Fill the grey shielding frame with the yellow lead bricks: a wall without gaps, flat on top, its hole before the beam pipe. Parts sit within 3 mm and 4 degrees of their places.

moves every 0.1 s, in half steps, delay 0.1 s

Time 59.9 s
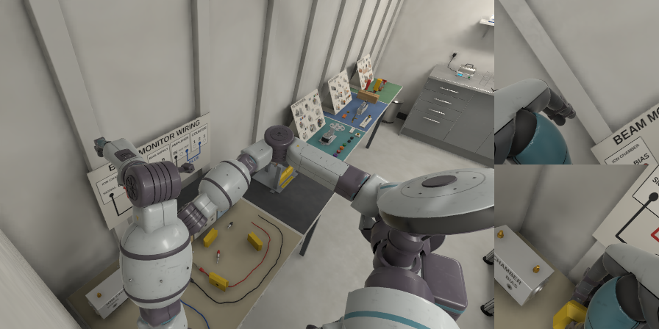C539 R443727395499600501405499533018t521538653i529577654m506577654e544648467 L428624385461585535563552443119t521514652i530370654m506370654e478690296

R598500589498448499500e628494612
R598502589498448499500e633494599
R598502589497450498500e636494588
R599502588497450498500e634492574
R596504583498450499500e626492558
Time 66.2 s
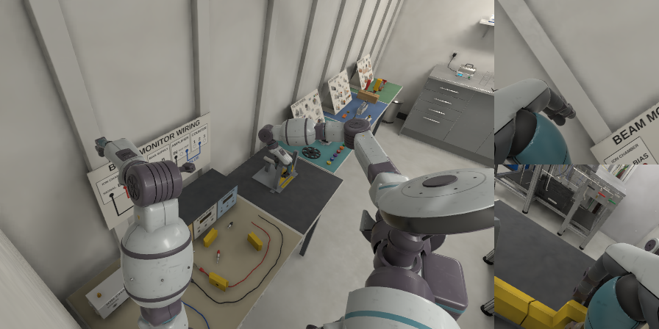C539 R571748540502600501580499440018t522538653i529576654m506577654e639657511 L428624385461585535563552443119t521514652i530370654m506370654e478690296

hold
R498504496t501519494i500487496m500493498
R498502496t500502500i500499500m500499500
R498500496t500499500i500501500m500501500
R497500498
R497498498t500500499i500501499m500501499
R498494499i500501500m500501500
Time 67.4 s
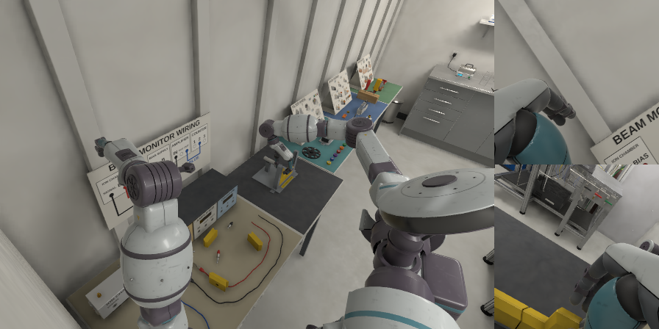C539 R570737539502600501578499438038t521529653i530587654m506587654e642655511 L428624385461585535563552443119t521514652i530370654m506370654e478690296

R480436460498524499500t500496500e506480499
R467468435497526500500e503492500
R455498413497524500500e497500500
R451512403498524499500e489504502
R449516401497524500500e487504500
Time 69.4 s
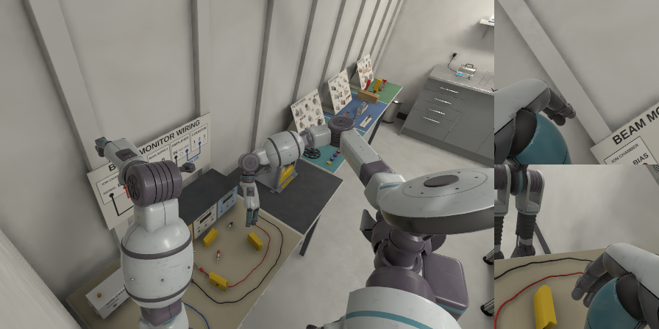C539 R524739445502600500504500400052t521521653i530594654m506594654e617655510 L428624385461585535563552443119t521514652i530370654m506370654e478690296

R451518400498522503500e438504486
R453520399499522502500e432504484
R452520398499522502500e426502479
R451520400498522503500e425500476
R451518400498524503500e425494470
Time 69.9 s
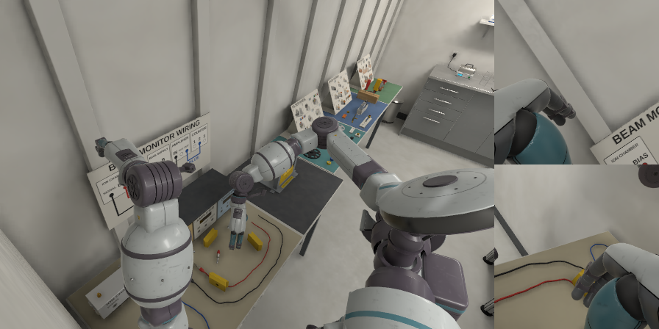C539 R512743421502600501485501401052t521521653i530594654m506594654e598655505 L428624385461585535563552443119t521514652i530370654m506370654e478690296

R452520398498524503500e417492464
R451518400499522504500e414488458
R456522409500520503500e418490456
R462524421499520502500e427488457
R477532447498516503500
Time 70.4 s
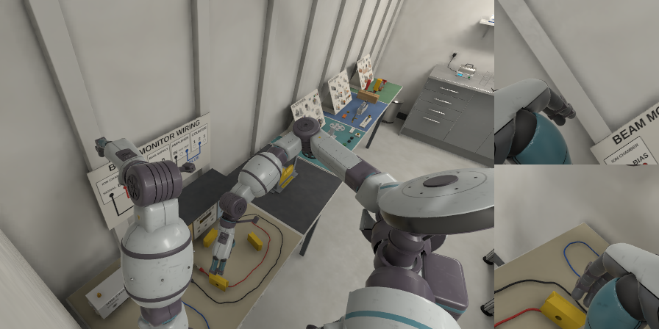C539 R498749392501600501463501407052t521521653i530594654m506594654e575652494 L428624385461585535563552443119t521514652i530370654m506370654e478690296

R490534477498510503500
R498522493499506502500
hold
hold
hold
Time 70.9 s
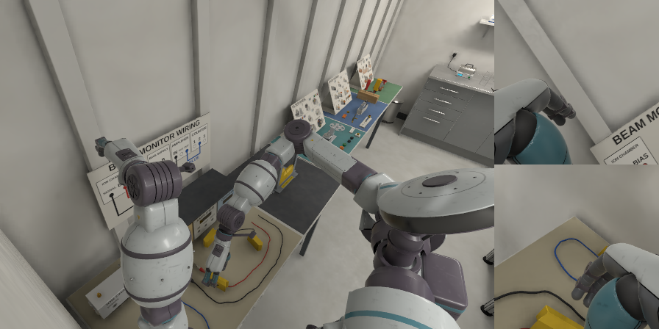C539 R494755385501600500454500411052t521521653i530594654m506594654e568653490 L428624385461585535563552443119t521514652i530370654m506370654e478690296

hold
hold
R499502502
hold
hold
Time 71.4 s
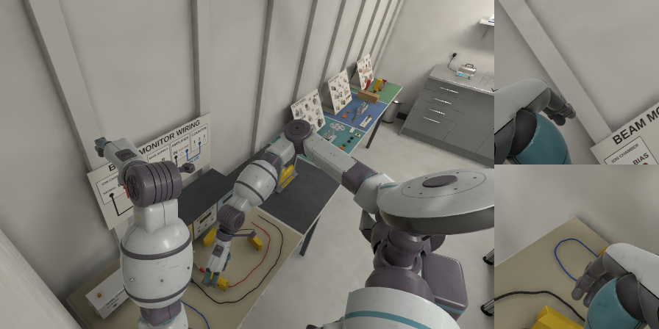C539 R494755385501600500454500411052t521521653i530594654m506594654e568653490 L428624385461585535563552443119t521514652i530370654m506370654e478690296

R500500500
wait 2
R502512501t500505500i500497500m500497500
R500524503t500508500i500493500m500493500
R500534503t500511500i500490500m500490500e495512496
R500538503500502503500t500511500i500489500m500489500
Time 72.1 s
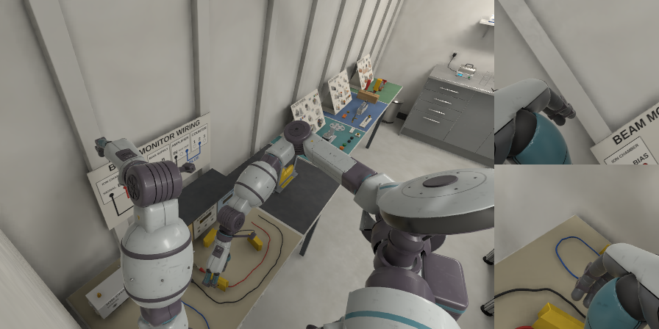C539 R494758385501600500454500411046t521525653i530591654m506591654e568655489 L428624385461585535563552443119t521514652i530370654m506370654e478690296

R502536501t500510500i500489500m500489500
R502530501500500500500t500510500i500489500m500489500
R499520502t500509500i500495500m500495500
R499512502t500504499i500497499m500498499
R502508501t502518494i500489496m500494497
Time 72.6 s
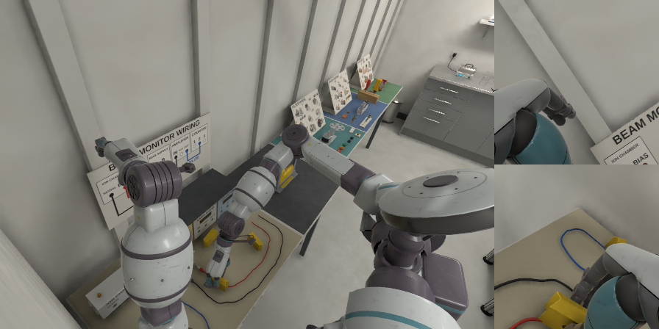C539 R494766386500600500454500411021t521536654i530578655m506578655e567659488 L428624385461585535563552443119t521514652i530370654m506370654e478690296

Rt504531487i500480492m500490495
Rt504535485i499477491m500488495
Rt504536486i499476491m501487495
Rt504535486
hold
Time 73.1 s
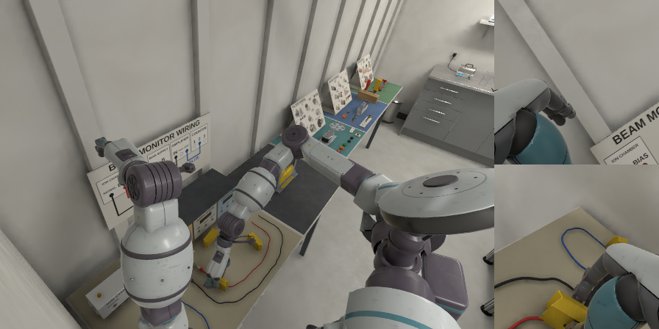C539 R495767386500600500454500411018t521538653i529577654m505578654e567659488 L428624385461585535563552443119t521514652i530370654m506370654e478690296

R500500500
R500486500
R502466501
R500434500502506501500e510454507
R498408499502512501500e514436508
R502384497500518500500e520428510
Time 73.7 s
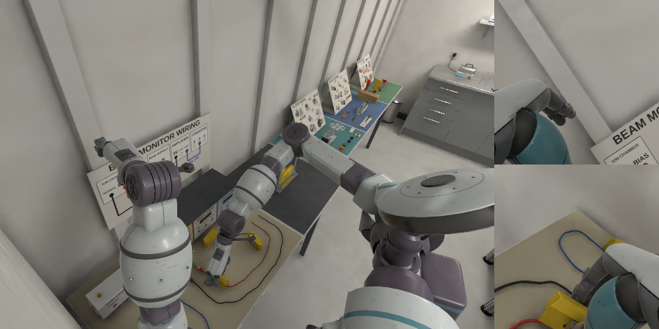C539 R494761386500600500452500412018t521538653i529577654m506577654e568655490 L427624385461585535563552443119t521514652i530370654m506370654e478690296

R504376498498522499500e526426512
R503372500500522500500e528426509
R502374501500522500500e528428503
R504380505500524500500e532430504
R512392511500524500500e538440509
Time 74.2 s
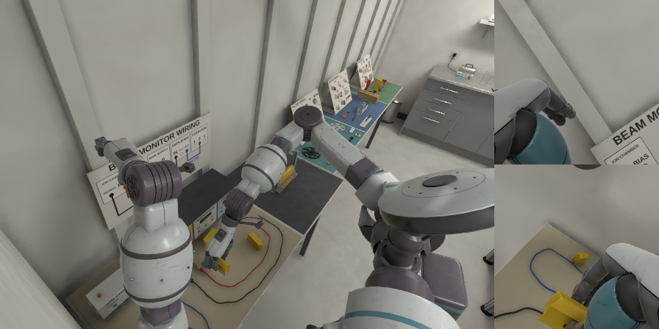C539 R494729386499600500436500423018t521538653i529576654m506577655e575636492 L428624385461585535563553443119t521514652i530370654m506370654e478690296

R524414528500524500500e552454517
R535440547500524500500e569470528
R550470570500522500500e589488535
R559492588500522500500e606508543
R566508595498524499500e617524544
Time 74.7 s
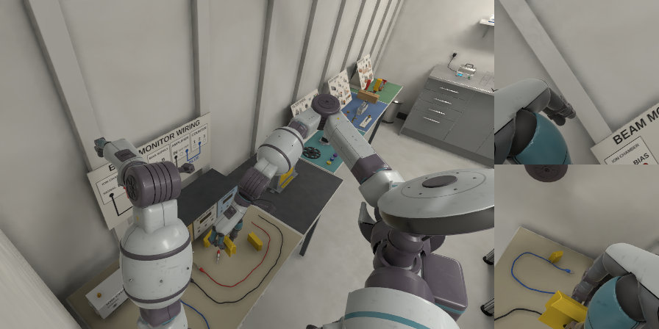C539 R502710396499600501420500439018t521538653i529577654m506577655e592626499 L428624385461585535563553443119t521514652i530370654m506370654e478690296

R569516598501524498500e623534540
R569514598503522500500e631532532
R569516598501522498500e633534523
R569516598500522500500e636538513
R570518596501524498500e638546507
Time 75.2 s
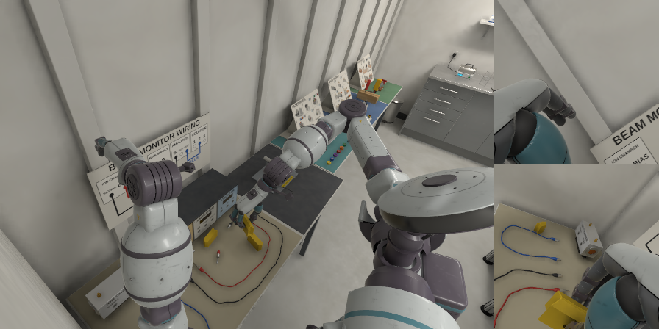C539 R520715423499600500409499459018t521538653i529577654m506577655e627635509 L428624385461585535563553443119t521514652i530370654m506370654e478690296

R569516598501524498500e638548497
R571518599501522498500e638550487
R569518598501522498500e634554479
R566512598501524498500
R567514596501524498500
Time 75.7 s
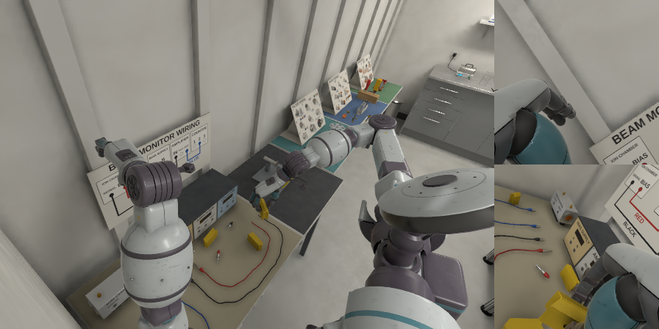C539 R539721450499600500402499479018t521538653i529577654m506577655e666649508 L428624385461585535563552443119t521514652i530370654m506370654e478690296

R569516598501522498500
R569516598501522498500e607552448
R569516598503524500500e595550447
R568516599503524500500e584544446
R568514599501522498500e575538447
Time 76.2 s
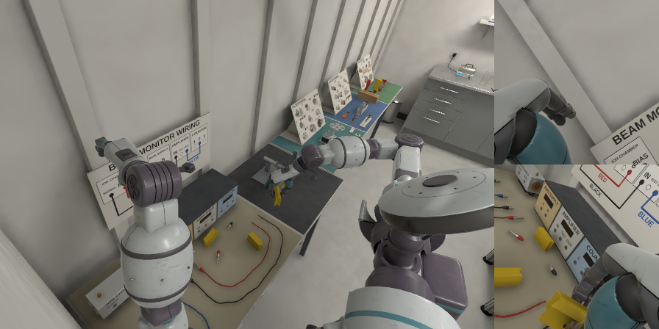C539 R557727477500600500400500502018t521538653i529577654m506577655e696664495 L428624385461585535563552443119t521514652i530370654m506370654e478690296

R569514598501522498500e567534448
R567514596501524498500e559526452
R566510598503524500500e548522456
R569516598501524498500e542516461
R570516596501522498500t506535486m500487494e534514465
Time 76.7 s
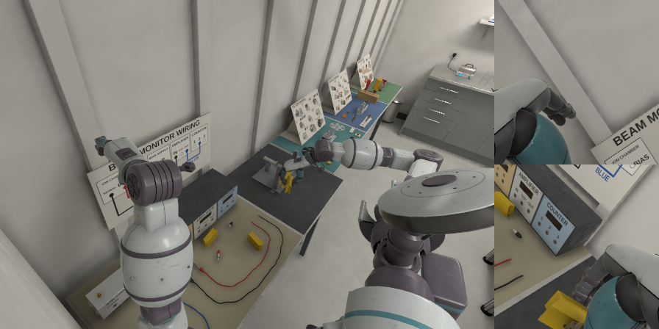C539 R574732502500600500402500521018t521538653i529577654m506577655e714672481 L428624385461585535563553443119t521514652i530370654m506370654e478690296

R567514596503522500500e529512469
R567514596502524501500e523512473
R566514595500524500500e517508480
R561510589501522498500e508508489
R550508580503520500500e505506494
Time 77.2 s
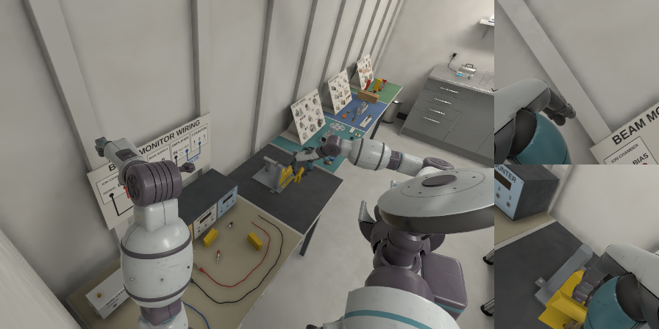C539 R593739528500600500409500542018t522538653i529577655m506577654e722676473 L428624385461585535563552443119t521514652i530370654m506370654e478690296

R524508568503516500500e490500510
R494504558503514500500e474492528
R456500545503510500500e458482546
R427498533501508498500e442476559
R416494524501506498500e436474562
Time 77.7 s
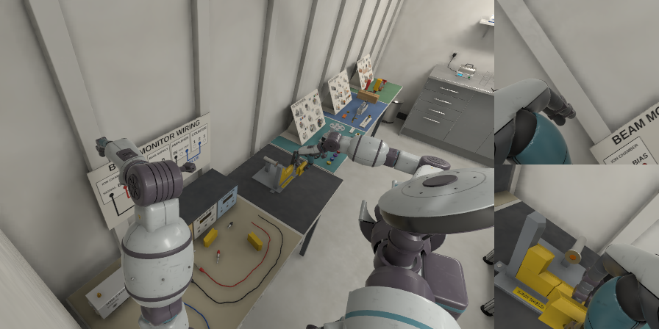C539 R600743548500600500417500556018t522538653i529577654m505577654e717675478 L428624385461585535563552443119t521514652i530370654m506370654e478690296

R424496518503504500500e440476552
R443498512
R465502506t503535486m501488495
R482496501
hold
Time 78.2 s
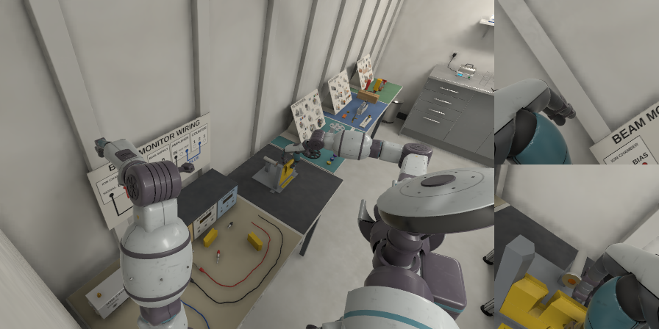C539 R582745555501600501420501559018t522538653i529577655m506577654e704669490 L428625386461585535563552443119t521514652i530370654m506370654e478690296

hold
hold
R498492499
hold
R500492497
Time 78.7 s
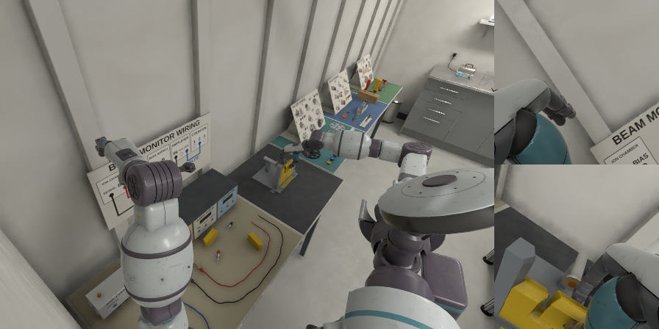C539 R581745555501600501420500559018t522538653i529577655m506577654e703668490 L428624385461585535563552443119t521514652i530370654m506370654e478690296

R500490497
hold
hold
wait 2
R498494496499500502500
R496496492
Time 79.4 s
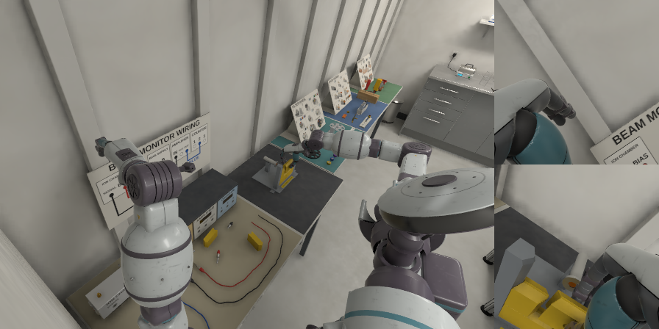C539 R581745555501600501419500559018t522538653i529577655m506577654e703668490 L428624385461585535563552443119t521514652i530370654m506370654e478690296

R494498491499500502500e498486503
R494498491e496480505
R496498492500498503500e499490502
R497500490e500500500
R496498495e501506498
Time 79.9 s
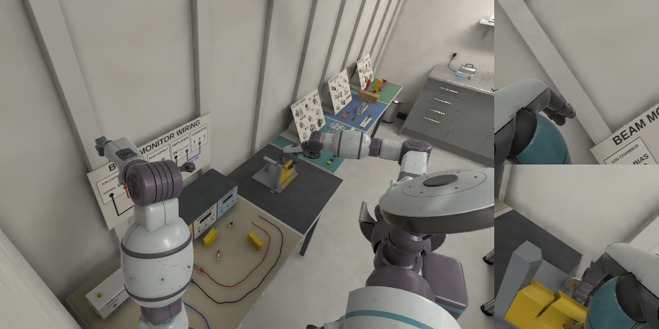C539 R580747553499600500419499559018t522538653i529577655m506577654e703666491 L428624385461585535563552443119t521514652i530370654m506370654e478690296

R497496498e500500500
R502506497e495498504
R500502497e500500500
hold
hold
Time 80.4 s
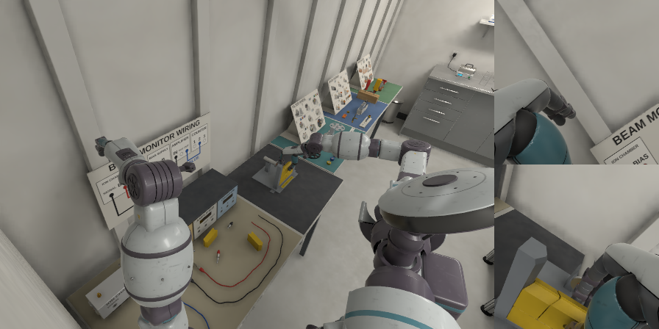C539 R579748552499600500419499559018t521538653i529576654m506577654e702666491 L428624385461585535563553443119t521514652i530370654m506370654e478690296

hold
hold
R500502500t502527490i500482493m500490496
Rt501509498i500494498m500497499
R500498500t500499500i500501500m500501500
